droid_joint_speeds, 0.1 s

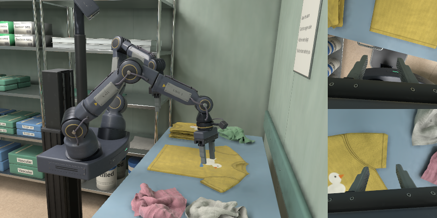R joints -24 52 -21 67 -12 59 40, 620 -129 955, 16 -8 -98, -41 -91 1, 56. L joints 13 -3 36 118 -19 71 40, 315 171 1071, 5 2 -100, 17 -98 -1, 61. Torso joints 513. Base. Camera 708 -1173 1409, -25 94 -24, 96 27 3

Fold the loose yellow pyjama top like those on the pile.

[0.11, 0.17, -0.03, -0.23, 0.04, -0.04, 0.10, 0.51, -0.38, 0.77, 0.26, 0.00, -0.46, -0.21, 0.91, 0.46, 0.000, 0.000, 0.000, 0.00]
